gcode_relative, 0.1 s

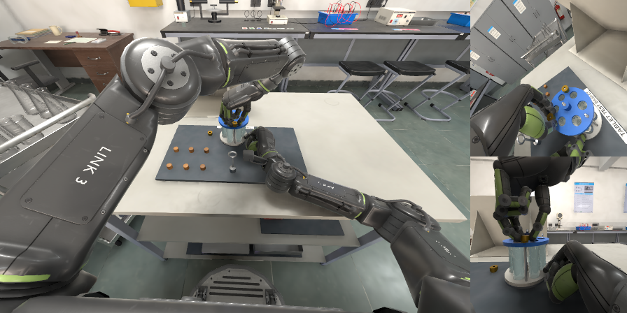R 547 -19 876, 62 54 -57, 78 -32 54, 0, tips 21 44 81, 17 51 125, 6 43 74, -10 41 66, -22 39 60. L 528 26 962, -1 9 -100, 4 -100 -9, 9, tips 15 -31 124, 23 -53 125, 6 -56 125, -10 -40 64, -21 -39 57. Base. Head 2 48. Camera 95 5 1275, 67 3 -74, 4 -100 0

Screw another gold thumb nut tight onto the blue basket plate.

T1 G91 G1 X0.0 Y0.0 Z0.0 A0.0 B0.0 C0.0 S0.3
T2 G91 G1 X-0.9 Y-0.7 Z-0.1 A-0.1 B0.2 C-8.3 S0.0
T2 M100 (ring) 0.0 0.0 -1.1
